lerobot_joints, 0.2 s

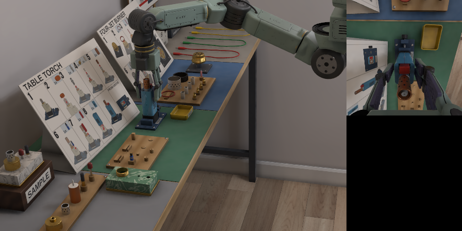R joints 7 113 -95 66 -67 95 145, 771 283 107, 0 0 -100, -100 -7 0, 51. Torso joints 600. Base. Camera 14 1856 877, 35 -82 -44, -93 -37 -6
{"j1.pos": 7.3, "j2.pos": 113.3, "j3.pos": -94.9, "j4.pos": 66.5, "j5.pos": -66.7, "j6.pos": 94.8, "j7.pos": 145.0, "grip.pos": 42, "t1.pos": 600.3, "forward.pos": 0.0, "left.pos": 0.0, "turn_left.pos": 0.0}

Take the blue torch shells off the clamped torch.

{"j1.pos": 7.6, "j2.pos": 113.0, "j3.pos": -95.1, "j4.pos": 67.0, "j5.pos": -66.9, "j6.pos": 94.4, "j7.pos": 145.1, "grip.pos": 20, "t1.pos": 600.3, "forward.pos": -0.1, "left.pos": 0.0, "turn_left.pos": 0.0}
